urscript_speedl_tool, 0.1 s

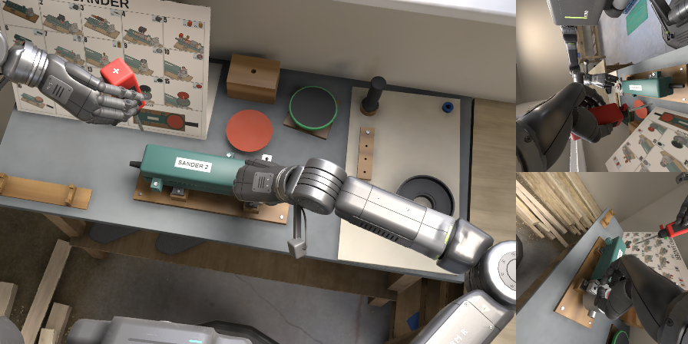R 4 1039 357, 4 97 26, -99 0 17, 0, tips 18 35 106, 19 54 108, 6 44 69, -10 41 61, -21 40 55. L -228 860 467, 58 69 45, -60 -2 80, 35, tips 16 -22 124, 21 -72 125, 3 -72 125, -12 -71 121, -27 -88 110. Base. Camera 1143, 0 93 36, 100 0 0

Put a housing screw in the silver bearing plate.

speedl(in_tool([0.005, 0.006, 0.011, 0.00, 0.00, 0.00]), a=5) # right
rq_move(254) # right
set_thumb([0.000, 0.000, 0.000]) # right
set_index([0.000, 0.000, 0.000]) # right
set_middle([0.000, 0.000, 0.000]) # right
set_ring([0.000, 0.000, 0.000]) # right
set_little([0.000, 0.000, 0.000]) # right
speedl(in_tool([0.000, 0.000, 0.000, 0.00, 0.00, 0.00]), a=5) # left
rq_move(200) # left
set_thumb([0.000, 0.000, 0.000]) # left
set_index([0.000, 0.000, 0.000]) # left
set_middle([0.000, 0.000, 0.000]) # left
set_ring([0.000, 0.000, 0.000]) # left
set_little([0.000, 0.000, 0.000]) # left
set_base([0.000, 0.000, 0.00])
